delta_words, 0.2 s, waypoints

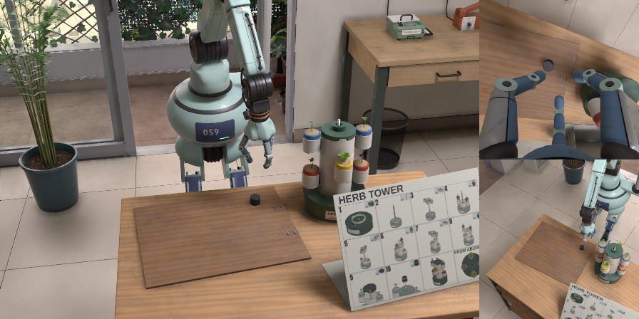R 44 983 1616, 3 100 5, 100 -3 -8, 51, tips 0 -33 147, 29 16 146, -29 17 147. Base. Camera 1142, -1 52 85, 100 2 0

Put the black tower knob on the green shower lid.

R left 12 down 30 near 14 tipnear 2 ccw 13 tipleft 1 close 1t500500500i500500500m500500500 B500500500
